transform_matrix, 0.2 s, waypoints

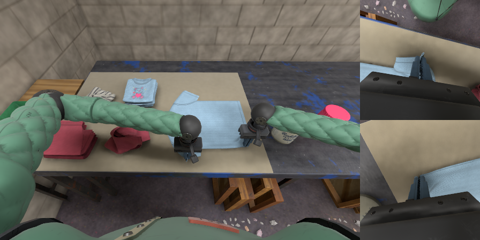R 518 -324 845, -5 0 -100, 1 100 0, 3. L 446 -35 859, -5 0 -100, 1 100 0, 4. Base. Head 0 52. Camera 138 -4 1518, 62 0 -79, 0 -100 0
right matrix: -0.999 0.009 -0.051 0.518 0.009 1.000 -0.002 -0.324 0.051 -0.002 -0.999 0.845; gripper: 0.003
left matrix: -0.999 0.010 -0.052 0.446 0.010 1.000 -0.004 -0.035 0.052 -0.004 -0.999 0.859; gripper: 0.004
base: 0.000 0.000 0.000
head: -0.001 0.899

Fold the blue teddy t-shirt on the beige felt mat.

right matrix: -0.995 0.009 -0.096 0.524 0.009 1.000 -0.001 -0.325 0.096 -0.002 -0.995 0.855; gripper: 0.005
left matrix: -0.995 0.010 -0.097 0.458 0.009 1.000 0.005 -0.035 0.097 0.005 -0.995 0.879; gripper: 0.005
